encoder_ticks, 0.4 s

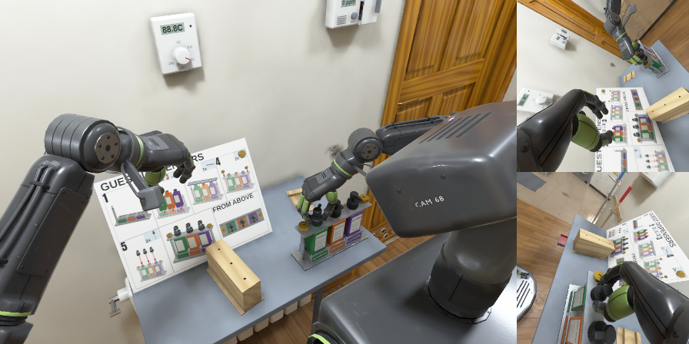R joints 112 54 -109 120 105 -46 -8, 406 -112 1046, -1 1 -100, 36 93 0, 23, tips 16 28 124, 22 67 125, 6 64 125, -10 43 56, -22 42 51. L joints 118 67 -78 109 113 -71 -29, 443 221 1268, 43 1 -90, -30 94 -14, 31, tips 15 -24 124, 24 -70 125, 6 -70 125, -10 -40 66, -21 -39 60. Torso joints 451. Base. Camera -63 295 1625, 73 -37 -58, -48 -87 -4
3317,2663,805,3411,3246,1529,1954,23,16,28,124,22,67,125,6,64,125,-10,43,56,-22,42,51,3389,2807,1161,3284,3331,1246,1716,31,15,-24,124,24,-70,125,6,-70,125,-10,-40,66,-21,-39,60,451,0,0,2048

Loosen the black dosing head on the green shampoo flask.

3146,2574,998,3212,3486,1241,1368,7,17,53,115,22,54,121,6,56,121,-10,44,55,-22,42,51,3389,2810,1161,3287,3331,1246,1717,32,15,-24,124,23,-70,125,6,-69,125,-10,-40,66,-21,-40,59,451,0,0,2048
